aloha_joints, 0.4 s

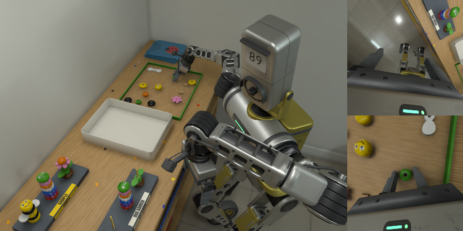R joints 110 127 -118 55 -67 55 -58, 82 -774 23, 47 -19 -86, -37 -93 0, 42. L joints 152 40 -120 101 136 -97 51, 358 186 400, 0 0 -100, 0 -100 0, 110. Torso joints 357. Base. Camera 563 589 1069, -24 -69 -69, -95 33 1
[2.657, 0.696, -2.092, 1.764, 2.378, -1.696, 0.899, 1.00, 1.926, 2.212, -2.060, 0.964, -1.174, 0.958, -1.015, 0.38, 0.357, 0.000, 0.000, 0.000]

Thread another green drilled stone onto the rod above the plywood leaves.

[2.657, 0.696, -2.092, 1.764, 2.378, -1.696, 0.899, 1.00, 1.927, 2.211, -2.062, 0.963, -1.174, 0.958, -1.016, 0.31, 0.357, 0.000, 0.000, 0.000]
